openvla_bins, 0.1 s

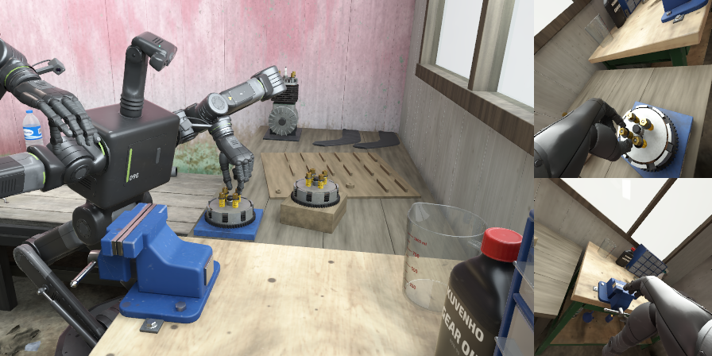R -372 -66 849, 28 95 16, 83 -15 -55, 96, tips 15 -12 123, 21 106 124, 4 106 125, -13 107 122, -28 104 102. L -90 25 1191, -2 94 34, -72 -25 64, 10, tips 14 -31 125, 14 -68 127, 6 -43 74, -10 -40 66, -21 -39 59. Base. Camera 541, 2 -94 -34

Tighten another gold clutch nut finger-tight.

128 128 128 128 128 128 255 128 128 128 128 128 128 128 128 128 128 128 128 128 128 128 134 129 126 128 128 128 20 128 128 128 128 129 127 128 128 128 128 128 128 128 128 128 128 128 128
